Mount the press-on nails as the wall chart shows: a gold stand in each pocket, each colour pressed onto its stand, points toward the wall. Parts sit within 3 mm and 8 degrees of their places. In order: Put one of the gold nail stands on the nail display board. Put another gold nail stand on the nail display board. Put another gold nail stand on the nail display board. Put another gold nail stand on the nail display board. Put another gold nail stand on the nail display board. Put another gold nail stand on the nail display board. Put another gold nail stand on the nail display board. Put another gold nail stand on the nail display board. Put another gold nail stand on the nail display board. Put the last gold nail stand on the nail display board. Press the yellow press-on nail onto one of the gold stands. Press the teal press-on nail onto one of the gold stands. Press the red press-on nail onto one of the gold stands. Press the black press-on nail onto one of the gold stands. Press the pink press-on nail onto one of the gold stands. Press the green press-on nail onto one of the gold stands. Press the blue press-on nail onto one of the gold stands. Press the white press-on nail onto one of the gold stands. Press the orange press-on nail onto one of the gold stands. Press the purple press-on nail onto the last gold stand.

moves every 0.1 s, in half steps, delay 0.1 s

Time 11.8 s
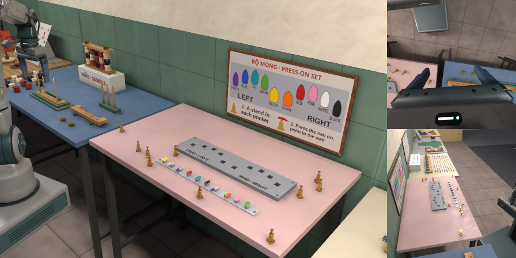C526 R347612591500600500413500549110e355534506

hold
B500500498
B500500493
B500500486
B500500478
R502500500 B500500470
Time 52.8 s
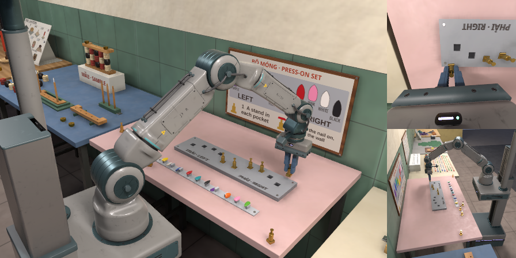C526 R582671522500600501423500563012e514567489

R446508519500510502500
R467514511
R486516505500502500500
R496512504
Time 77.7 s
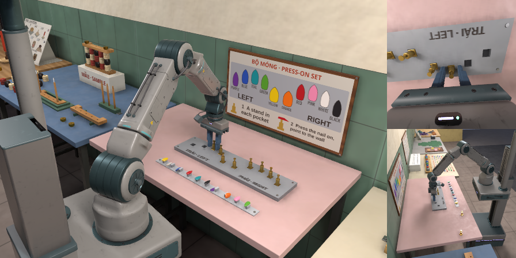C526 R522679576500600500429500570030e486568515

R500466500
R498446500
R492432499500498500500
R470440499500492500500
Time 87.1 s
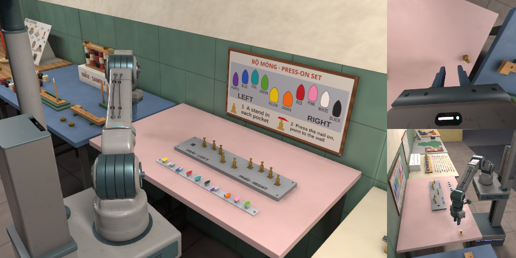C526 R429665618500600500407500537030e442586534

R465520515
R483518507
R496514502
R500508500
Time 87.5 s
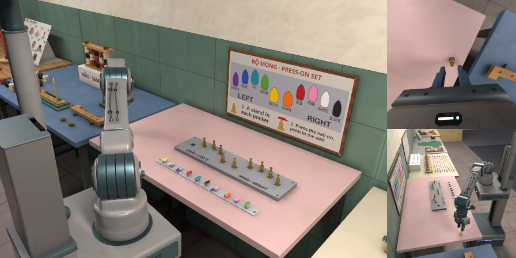C526 R420669622500600500406500533030e437595537

hold
hold
hold
R498516496500496500500
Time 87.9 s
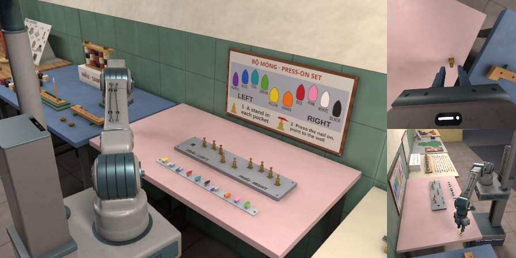C526 R420670622500600500406500533030e437596537

R499532494500494500500
R498540496
R498536496
R500526498
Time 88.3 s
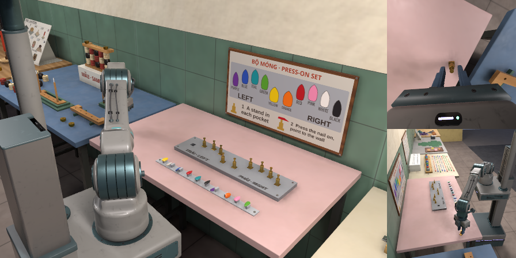C526 R420677621500600500405500531030e437597538

R500514500
R500506500
hold
hold
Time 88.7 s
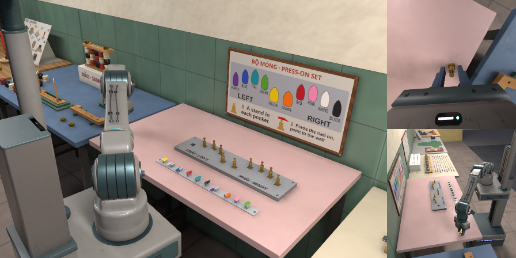C526 R420680621500600500405500531030e436598538

hold
R500500500500500500470
hold
hold
hold
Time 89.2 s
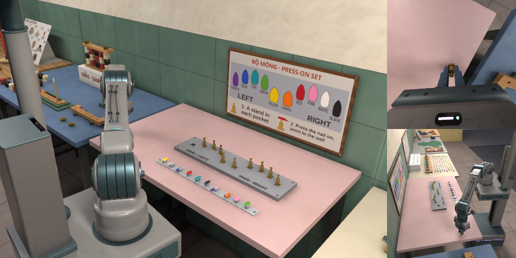C526 R420680621500600500405500531012e436598538

R504496498
R515484493500502500500
R532470485500504500500
R561466473500510500500
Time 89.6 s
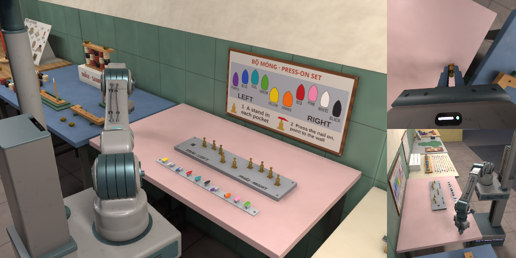C526 R422678620500600500405500532012e437596538

R588474464500514500500
R600482457500516500500
R602488455500516500500
R602490455500516500500
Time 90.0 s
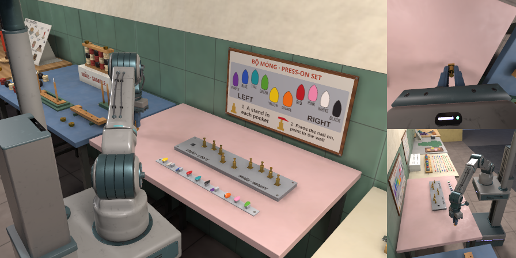C526 R440673612500600501409500541012e446582532

R602492455498516500500
R600492455498516500500
R600492457500516500500
R602492457500516500500
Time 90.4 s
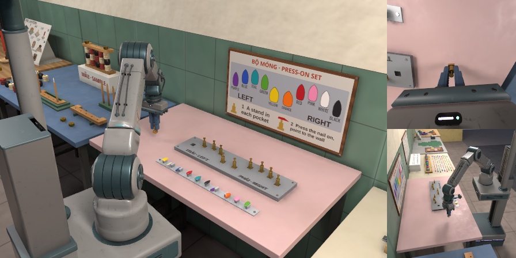C526 R462672602500600500415500552012e456572526

R602492455500516500500
R602494455500516500500
R600496457500516500500e536484479
R594500458498516500500
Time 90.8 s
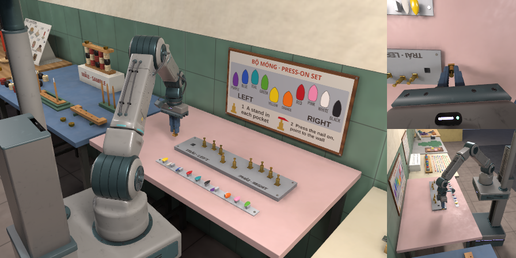C526 R481670594500600501421500561012e466566520

R584508463498514500500
R561514473500510500500
R533518485500506500500
R512516495
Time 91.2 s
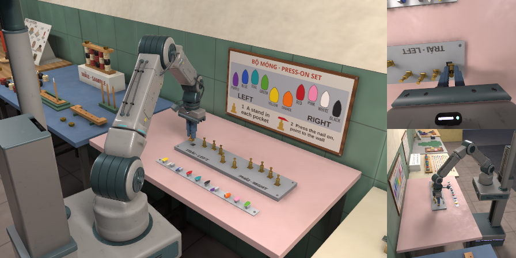C526 R500672586500600500428500569012e473565518

R502512498
hold
R500500500
hold
hold
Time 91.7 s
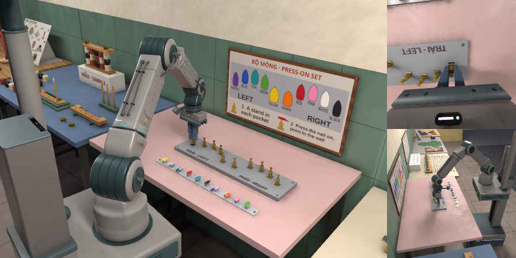C526 R500674585500600500428500569012e474566518

R500506500
R500512500500498500500
R500516500
R500514500
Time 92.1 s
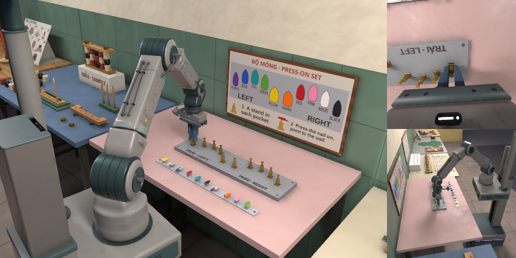C526 R500676586500600500427500569012e474567519

R500512500
R500510500
R500506500
hold
hold
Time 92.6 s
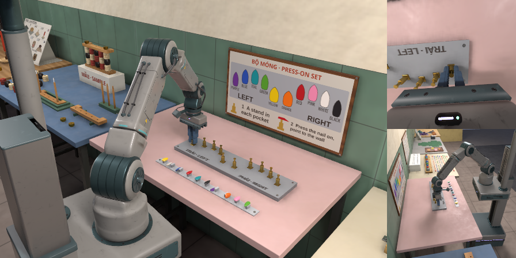C526 R500678586500600500427500569012e475568520

R500506500500500500518
hold
hold
hold
R500486498
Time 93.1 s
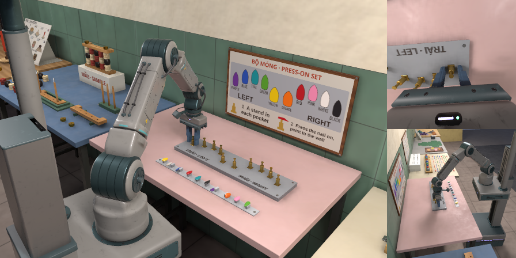C526 R500679586500600500427500569030e475568520

R500466500
R495448493
R486438483
R469448463
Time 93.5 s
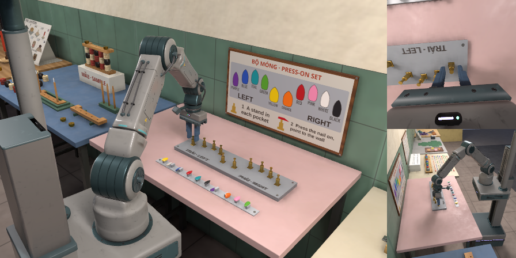C526 R500673585500600500427500569030e474565517

R449470443
R436492428
R433508424500502500500
R433518424
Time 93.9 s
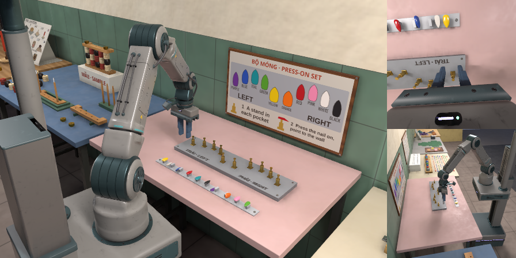C526 R490666574500600500427500569030e468554508

R433522424
R442526434
R456530450
R475528470
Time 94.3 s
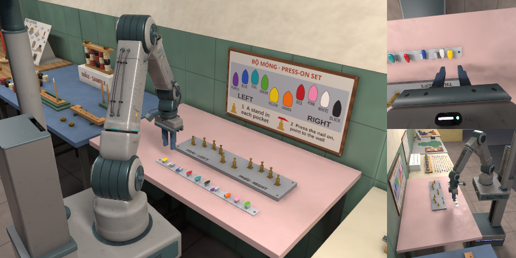C526 R476670559500600501428500569030e461548500

R489520487
R496512498
R500508500
hold
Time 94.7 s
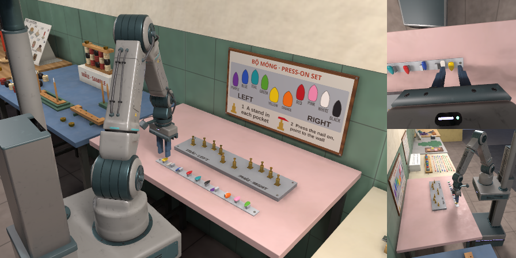C526 R473675555500600500428500569030e460548501

hold
hold
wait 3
R500512498
R500524498
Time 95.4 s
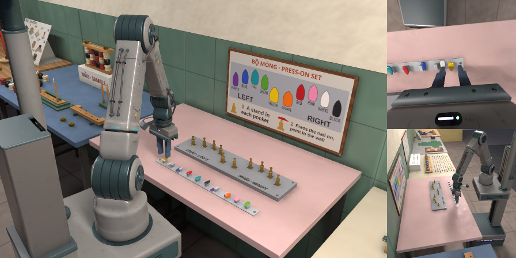C526 R473675555500600500428500569030e460548501

R502528498
R502522500
R500512500
hold
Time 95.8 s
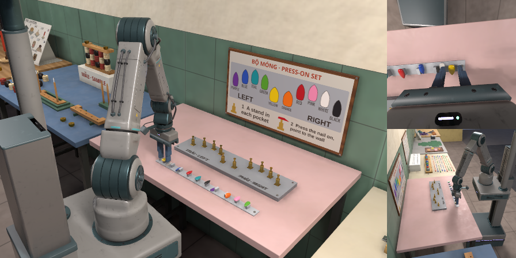C526 R473680554500600500428500569030e461551504

hold
hold
R500500500500500500470
hold
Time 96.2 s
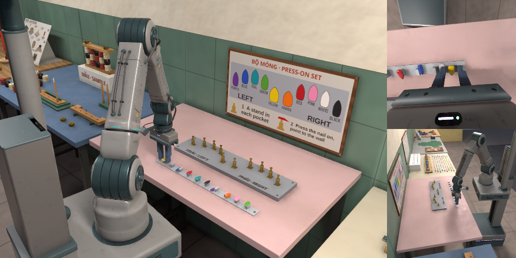C526 R473681554500600500428500569030e461551505

hold
hold
R504488498
R512470499
R536456497
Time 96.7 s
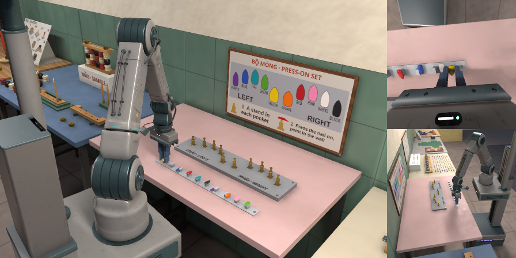C526 R473680554500600500428500569016e461550504

R567454496
R589462496
R599472497
R603480495
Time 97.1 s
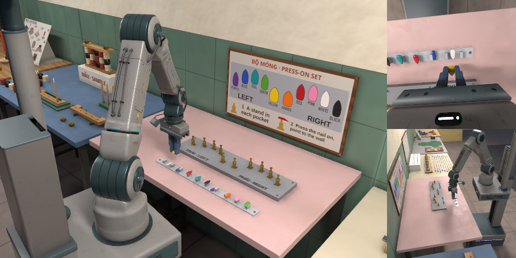C526 R486671554500600500428500569016e466547498

R605482495
R605486495
R603488495
R597492495
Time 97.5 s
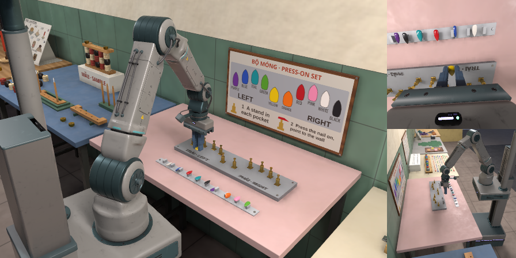C526 R508667553500600500428500569016e476549497

R589498494
R569506496
R542514498
R518514500
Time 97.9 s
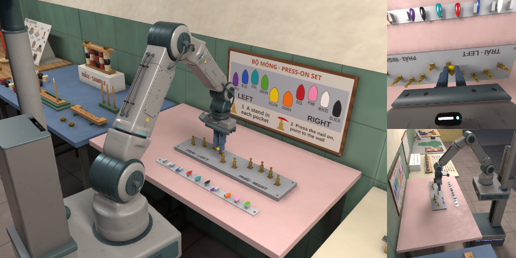C526 R526667552500600500428500569016e485553498

R506512501
R502508500
hold
hold
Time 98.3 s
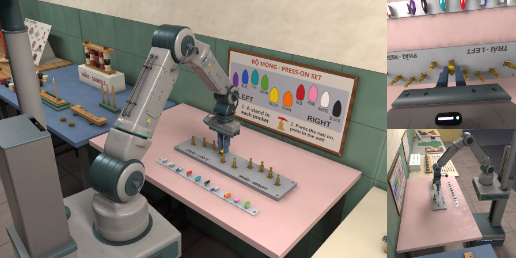C526 R529669552500600500428500569016e487554499

hold
R500504500
R500508500
R500516500
R498520500
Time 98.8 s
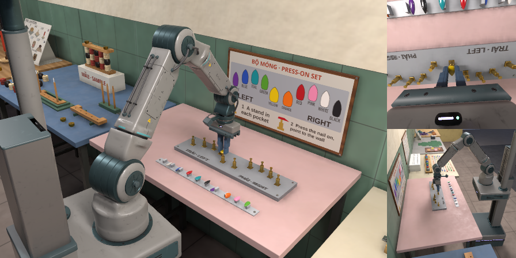C526 R529670552500600500428500569016e487555500

R498516500
R498516500
hold
hold
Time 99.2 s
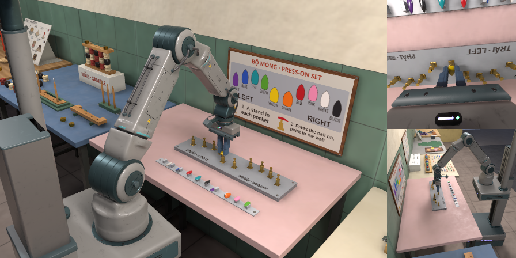C526 R529671552501600500428500569016e487555500

R500504500
R500494500
R498492500
R498492500
hold
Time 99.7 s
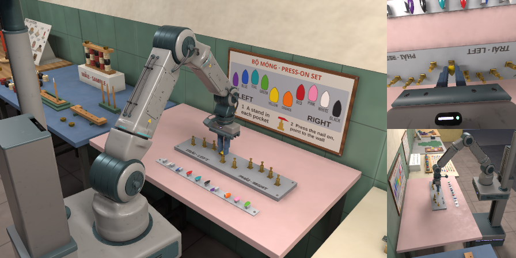C526 R529671552500600500428500569016e487555500

hold
hold
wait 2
R500504500
R500510500
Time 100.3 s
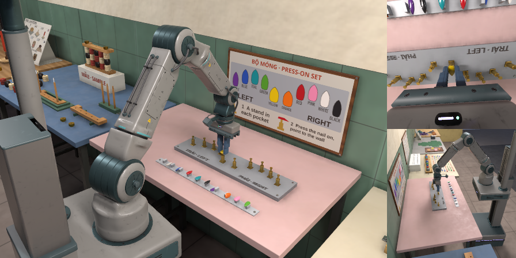C526 R529670552500600500428500569016e487555500

hold
hold
hold
R500502500500500500514
hold
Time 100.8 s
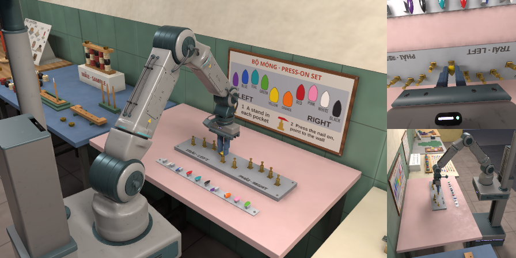C526 R529671552500600500428500569016e487555500

hold
hold
R498496498
R495480491
R486464483
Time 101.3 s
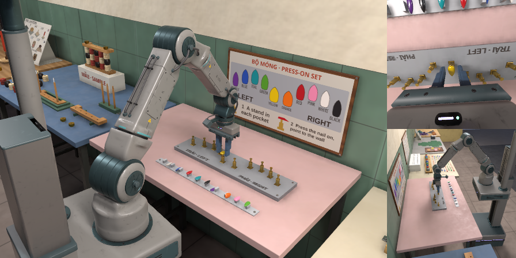C526 R529671552500600500428500569030e487555500

R468462459
R448472435
R435486422
R433502420
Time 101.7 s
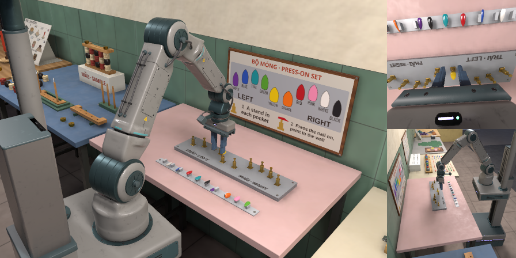C526 R524665545500600500428500569030e481548492

R435520422
R440534428
R457544448
R475550470
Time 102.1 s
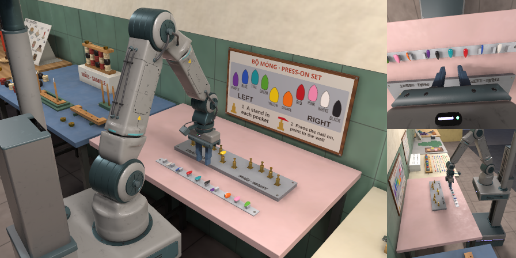C526 R508668527501600500428500569030e474541483

R489540487
R496524496
R498510498
R500506500
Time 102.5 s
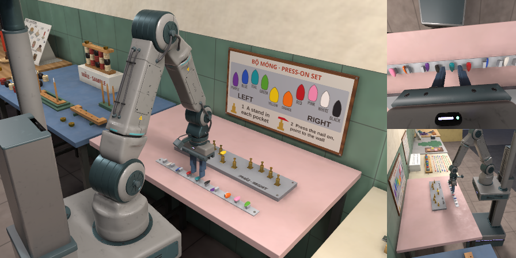C526 R505676523500600500428500569030e476543486

hold
hold
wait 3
R500508500500504500500
R500516502500508500500
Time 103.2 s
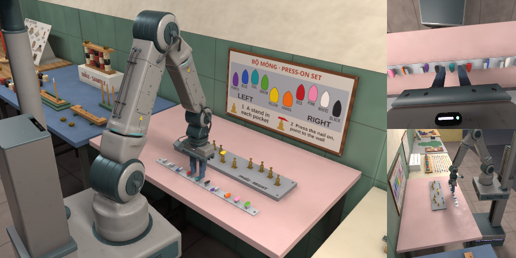C526 R505677523500600500428500569030e477543487

R500516502
R500512500500502500500
R500508498
hold
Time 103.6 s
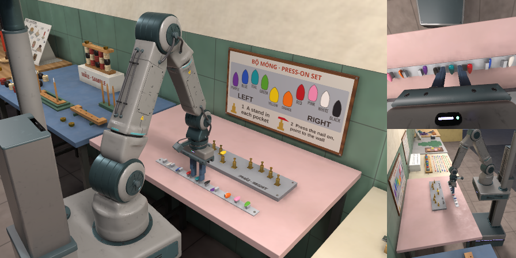C526 R504680523500600500431500572030e478545489

hold
hold
R500500500500500500470
hold
hold
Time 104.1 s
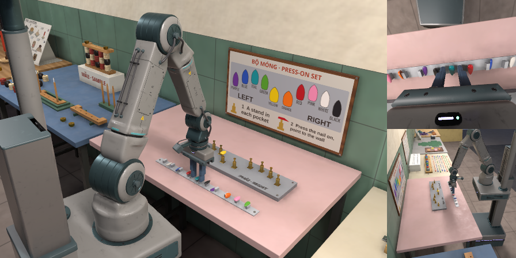C526 R505681523500600500431500572028e478545489

hold
R502488504
R503470512
R511458533
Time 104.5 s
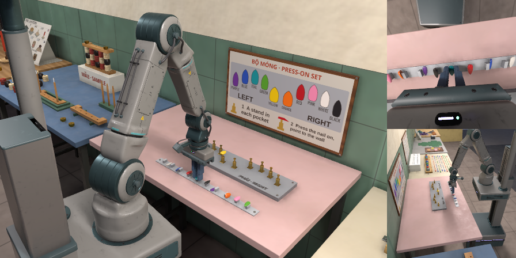C526 R505680523500600500431500572013e478545489

R520456562500498500500
R526462585
R530472593
R531478597500498500500
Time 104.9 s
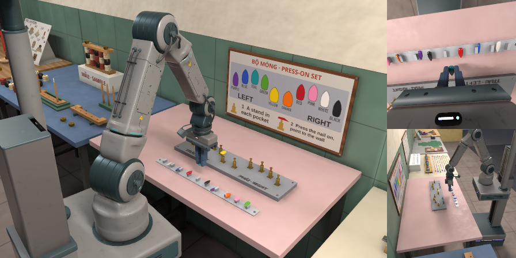C526 R508672533500600500430500571013e476545490

R531482599
R531486599502498500500
R531488597502498500500
R530492593
